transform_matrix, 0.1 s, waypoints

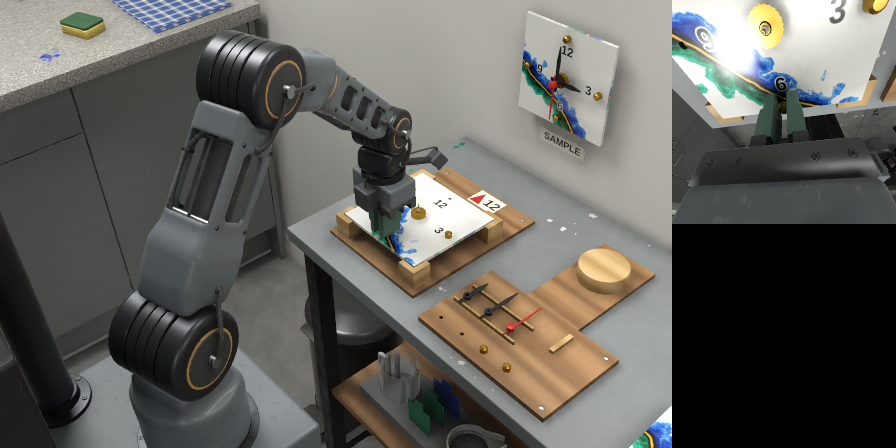R 505 122 918, 1 0 -100, -5 -100 0, 11. Camera -171 -634 1747, 47 62 -63, 76 -64 -6
matrix: 0.999 -0.048 0.007 0.505 -0.048 -0.999 -0.003 0.122 0.007 0.003 -1.000 0.918; gripper: 0.011

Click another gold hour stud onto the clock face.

matrix: 0.998 -0.055 0.003 0.505 -0.055 -0.998 0.002 0.121 0.003 -0.002 -1.000 0.913; gripper: 0.000
